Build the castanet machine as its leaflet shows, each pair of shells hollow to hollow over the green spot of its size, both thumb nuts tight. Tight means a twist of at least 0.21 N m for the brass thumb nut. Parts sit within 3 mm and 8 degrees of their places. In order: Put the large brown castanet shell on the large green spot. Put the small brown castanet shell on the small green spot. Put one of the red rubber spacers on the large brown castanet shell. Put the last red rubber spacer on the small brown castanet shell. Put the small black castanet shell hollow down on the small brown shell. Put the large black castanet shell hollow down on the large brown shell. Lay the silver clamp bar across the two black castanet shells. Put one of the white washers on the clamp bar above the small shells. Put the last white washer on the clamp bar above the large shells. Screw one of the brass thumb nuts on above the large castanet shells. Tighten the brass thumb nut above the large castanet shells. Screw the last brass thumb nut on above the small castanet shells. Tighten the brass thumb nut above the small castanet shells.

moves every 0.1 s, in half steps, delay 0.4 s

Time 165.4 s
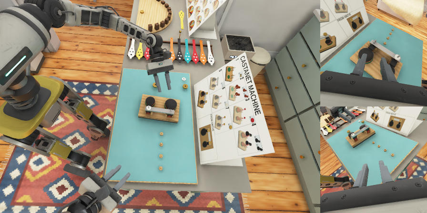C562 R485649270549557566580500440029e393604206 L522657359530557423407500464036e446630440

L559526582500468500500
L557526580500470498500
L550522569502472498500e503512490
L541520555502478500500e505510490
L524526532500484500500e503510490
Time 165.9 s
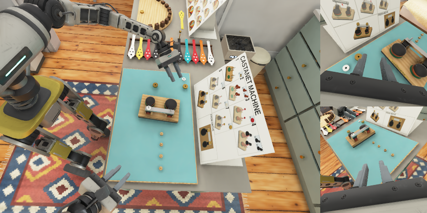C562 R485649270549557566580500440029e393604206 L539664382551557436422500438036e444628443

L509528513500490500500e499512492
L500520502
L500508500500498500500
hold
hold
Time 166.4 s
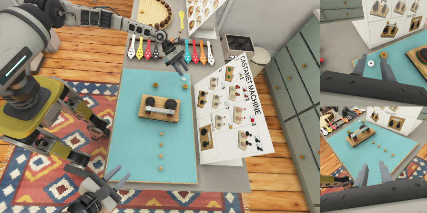C562 R485649270549557566580500440029e393603206 L549670396563557447436500423036e445631440

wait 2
L498498500
hold
L498500502
hold
L500500500
hold
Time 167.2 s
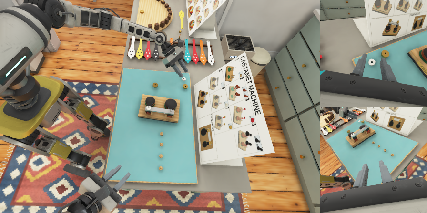C562 R485649270549557566580500440029e393604206 L549672396563557448437500423036e444632440

L504504496
L509514491
L511524489
L511530491
L508528493500500500488
L504524496
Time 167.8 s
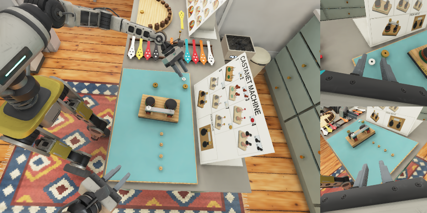C562 R485649270549557566580500440029e393604206 L549672396564557448437500422036e444632440

L502516500
hold
hold
L500500500500500500496
hold
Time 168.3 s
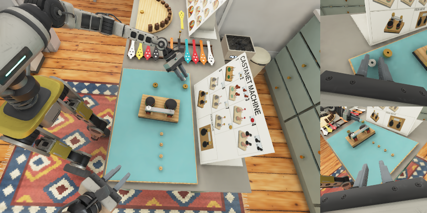C562 R485649270549557566580500440029e393604206 L551679393563557448437500423024e446636435

L500500500500500500497
hold
L500500500500500500493
hold
hold
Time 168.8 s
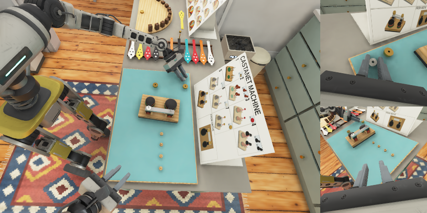C562 R485649270549557566580500440029e393604206 L551680393563557448437500423021e446637435

hold
L500482498
L498466494
L489456477500506500500
L481454459500512500500
L470456436500518500500
L463458419500522500500
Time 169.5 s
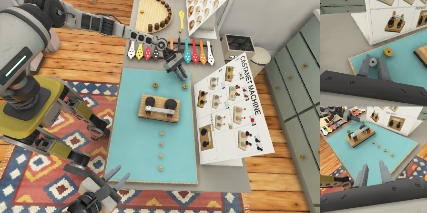C562 R485649270549557566580500440029e393604206 L551678393563557448437500423020e446636435

L460464409500524500500
L458468409500526500500
L456470407500526500500
L458470407500524500500
L460472411498524500500
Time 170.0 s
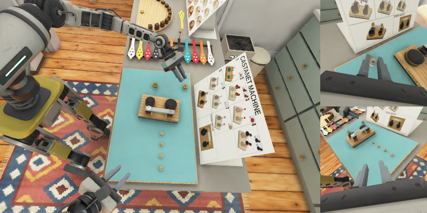C562 R485649270549557566580500440029e393604206 L545667380557557441428500431020e447632439

L459476417498524500500
L465480428500520500500
L472486440500516500500
L479498457500512500500
L486506471500508500500
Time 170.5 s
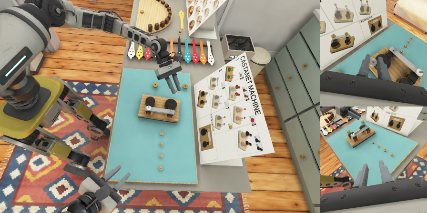C562 R485649270549557566580500440029e393604206 L534659356542557430414500448020e451633435

hold
L498502496
hold
hold
hold
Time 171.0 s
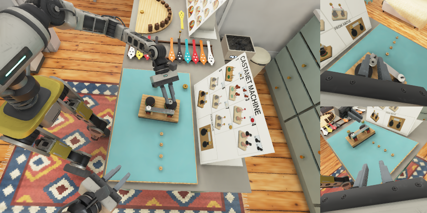C562 R485649270549557566580500440029e393604206 L527657342532557425408500461020e455635430

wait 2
L505504484
L508506466
L508506464
L506506474
L503506486
L502506496
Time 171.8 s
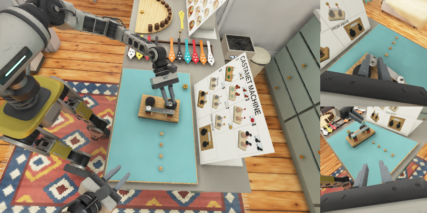C562 R485649270549557566580500440029e393604206 L527657339532557425408500461020e456636428

L500506500
L500508500
L500508500
L500508500
L500510500
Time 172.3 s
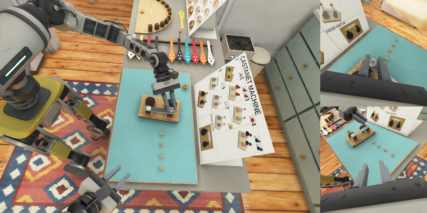C562 R485649270549557566580500440029e393604206 L529659334532557425408500461020e458638424

L500514500
L500516500
L500514500
hold
L500502500
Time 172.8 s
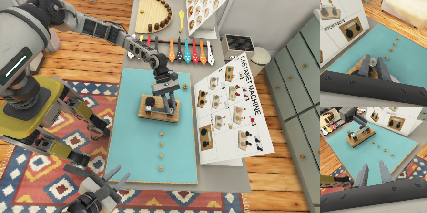C562 R485649270549557566580500440029e393604206 L529661334532557425408500461020e458639423

hold
hold
L500500500500500500515
L500500500500500500509
hold
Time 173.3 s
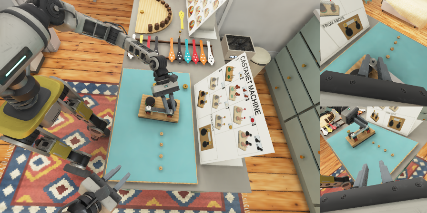C562 R485649270549557566580500440029e393604206 L529664334532557425408500461020e457639423

hold
hold
hold
L500482502e502500498
L502464504500498502500
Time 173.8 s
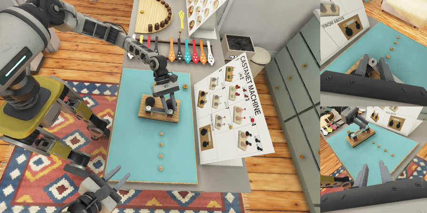C562 R485649270549557566580500440029e393604206 L529664334532557425408500461029e457639423

L511456517504488502500
L520462531510474505500
L525480542515458511500
L531496548521442515512
L533506552521434517500
L529512552519432519500
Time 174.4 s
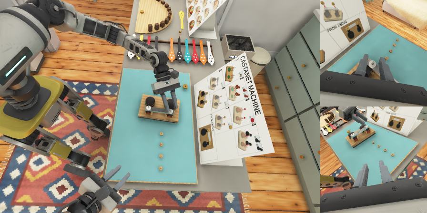C562 R485649270549557566580500440029e393604206 L530658336534558426409500458029e458638424

L525516554515432523500
L525520552512432525500
L521522549510434527500
L519520549506434526500
L517518547502434528500e538472472
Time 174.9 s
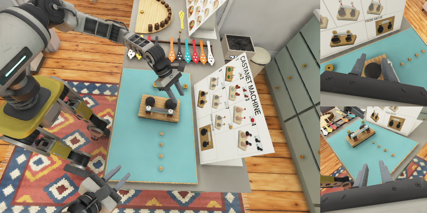C562 R485649270549557566580500440029e393604206 L537656349554574461442500419041e461636422

L515518545500434528500e543454485
L517518547498434528500e543448491
L515518545492434528500e535460482
L515518543488432525500e527468480
L514518537486434523500e523472477
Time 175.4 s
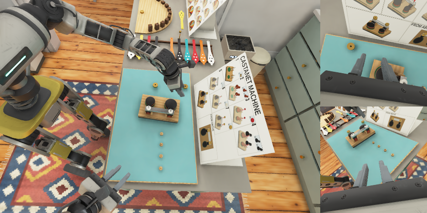C562 R485649270549557566580500440029e393604206 L543661362546589499500499400041e469635411

L514520537485434521500
L514520533483436519500
L512520527481444515500
L511520521483452511500
L509520517488466507500
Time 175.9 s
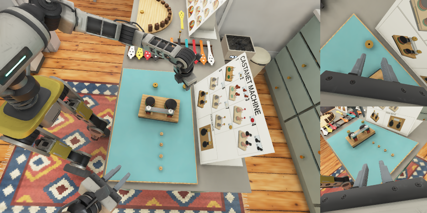C562 R485649270549557566580500440029e393604206 L547666374518598512558500419041e478624407

L507518510492478503500
L504510504496490502500
hold
L500500500
hold
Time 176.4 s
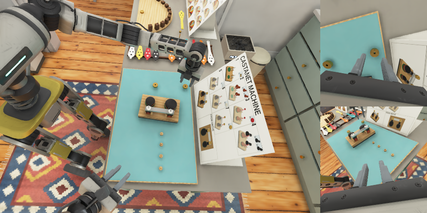C562 R485649270549557566580500440029e393604206 L550672380501600502589500455041e481621402

L500502500
L502512500
L502522500
L502528500
L500530500
L500526500
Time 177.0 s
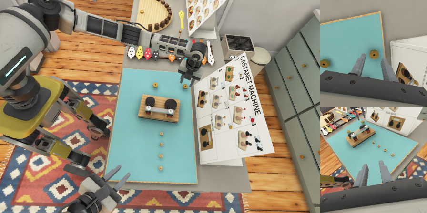C562 R485649270549557566580500440029e393604206 L550673381500600500591500459041e481621401

L500518500
hold
L500504500
L500500500502498500476
L500500500
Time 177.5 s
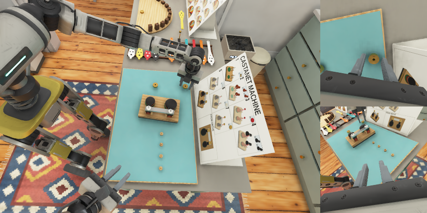C562 R485649270549557566580500440029e393604206 L551680381500600500591500459041e481622399

L500500500500500500500
L500500500
hold
hold
hold
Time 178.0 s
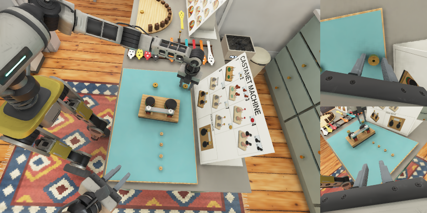C562 R485649270549557566580500440029e393604206 L551681381500600501591500460041e481623399

hold
L500482500
L498464498
L495448488500498500500
L486442475500494500500
L473440456500488500500
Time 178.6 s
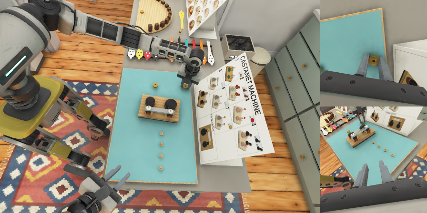C562 R485649270549557566580500440029e393604206 L551681381500600500591500459026e481623399

L462444439500484500500
L455456425500482502500e500502494
L451466419500480502500e504494496
L451472419500480502500e506488496
L453478423498480502500e509486491
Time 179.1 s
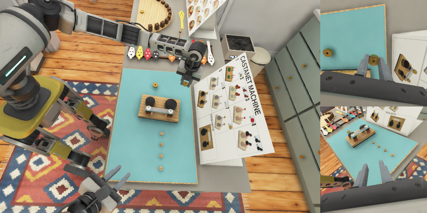C562 R485649270549557566580500440029e393604206 L547667374501600501594500465026e481622402

L460482431498484500500e509484491
L466490444500488500500e509484491
L476500460500490502500e507490490
L484506475
L493506488
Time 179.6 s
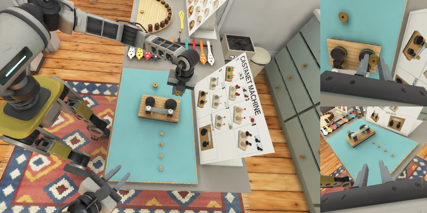C562 R485649270549557566580500440029e393604206 L534658354500600500598500482026e482620401

hold
hold
hold
hold
hold
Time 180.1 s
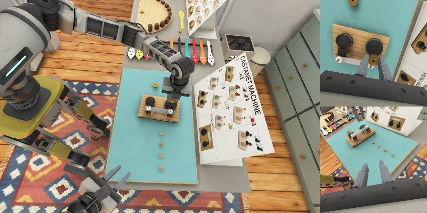C562 R485649270549557566580500440029e393604206 L529659346499600500599501488026e483619399

hold
L497500486
L496502470
L495502460
L495502460
L496504470
L497504480
L499504490
L500506496
